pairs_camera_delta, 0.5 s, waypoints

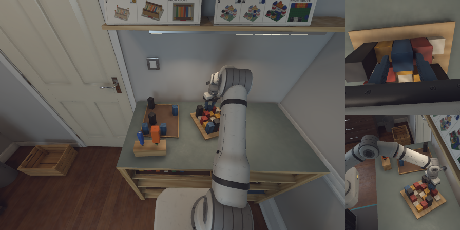R 272 -65 964, 0 69 73, 95 -23 21, 47. Base. Camera 755, 0 -69 -72

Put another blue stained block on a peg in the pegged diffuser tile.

position x=-64 y=-40 z=-38 rotation rx=-0.4 ry=-0.3 rz=+0.3 | base forward=+1 left=+0 turn_left=+0.0
